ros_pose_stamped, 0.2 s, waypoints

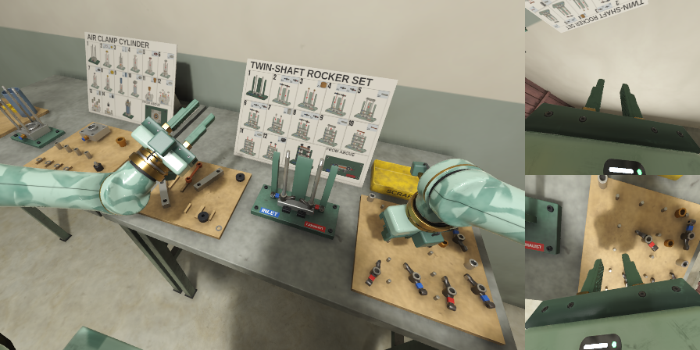R 462 -189 78, 26 -4 -97, 33 -93 13, 34. L 497 249 278, 83 -42 37, 20 84 51, 30. Base. Camera 144 22 522, 66 19 -72, 27 -96 0
right_pose: {position: {x: 0.4621, y: -0.1887, z: 0.0779}, orientation: {x: 0.976, y: 0.175, z: 0.124, w: 0.043}}
right_gripper: {position: 0.0342}
left_pose: {position: {x: 0.4969, y: 0.2490, z: 0.2778}, orientation: {x: 0.281, y: 0.487, z: 0.042, w: 0.826}}
left_gripper: {position: 0.0297}
base: {forward: 0.0000, left: 0.0000, turn_left: 0.000}

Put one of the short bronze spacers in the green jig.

right_pose: {position: {x: 0.4843, y: -0.2460, z: 0.0717}, orientation: {x: 0.981, y: 0.182, z: 0.068, w: 0.024}}
left_pose: {position: {x: 0.4971, y: 0.2492, z: 0.2777}, orientation: {x: 0.281, y: 0.487, z: 0.042, w: 0.826}}
